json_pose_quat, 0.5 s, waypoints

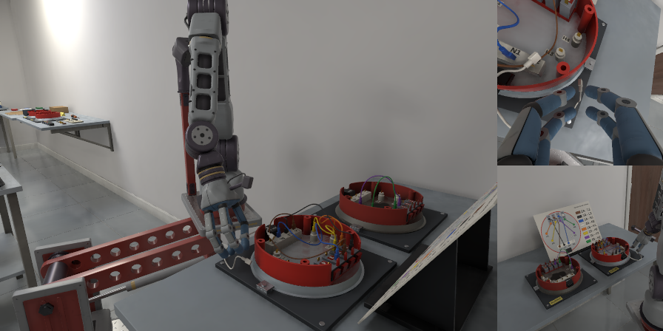R 215 -435 53, 12 -51 -85, -68 -67 31, 13, tips 19 -14 146, 18 15 147, -18 16 147, -18 -14 147. Base. Camera 23 -1037 414, 34 90 -27, 93 -36 -2
{"arm": {"position": [0.215, -0.435, 0.053], "rotation": [0.228, 0.900, -0.340, 0.151], "gripper": 0.013, "thumb": [0.019, -0.014, 0.146], "index": [0.018, 0.015, 0.147], "middle": [-0.018, 0.016, 0.147], "ring": [-0.018, -0.014, 0.147]}, "base": [0.000, 0.000, 0.000]}

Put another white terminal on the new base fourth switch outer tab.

{"arm": {"position": [0.218, -0.452, 0.027], "rotation": [0.233, 0.899, -0.338, 0.150], "gripper": 0.014, "thumb": [0.019, -0.015, 0.146]}}
